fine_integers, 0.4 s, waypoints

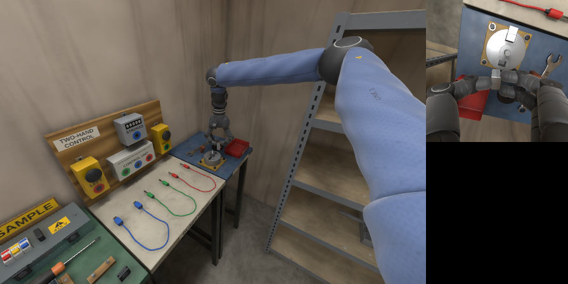R 886 -235 94, -1 0 -100, 57 82 -1, 11, tips 0 -19 158, 15 14 160, -15 14 159. Base. Head -13 31. Camera 145 -26 582, 83 -20 -53, -23 -97 0
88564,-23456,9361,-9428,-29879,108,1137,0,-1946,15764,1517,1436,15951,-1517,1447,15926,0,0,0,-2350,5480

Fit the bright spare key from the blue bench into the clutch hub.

89558,-23642,8729,-12486,-28852,65,8,0,-233,14710,1517,-134,15120,-1517,-117,15101,1,-2,-2,-2331,5454
